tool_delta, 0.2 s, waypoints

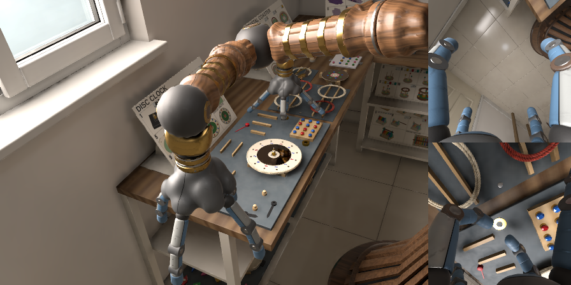R 195 835 1291, 0 100 0, -24 0 -97, 38, tips 0 -29 163, 145 0 159, 0 28 163, -143 0 160. L -79 576 489, 0 100 0, 48 0 88, 195, tips 0 110 179, 110 0 179, 0 -110 179, -110 0 179. Camera 867, -7 59 80, 99 11 0

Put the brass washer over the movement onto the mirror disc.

R500500515500500500499t500500500i502500499m500500500r497500498 L500500500500500500500
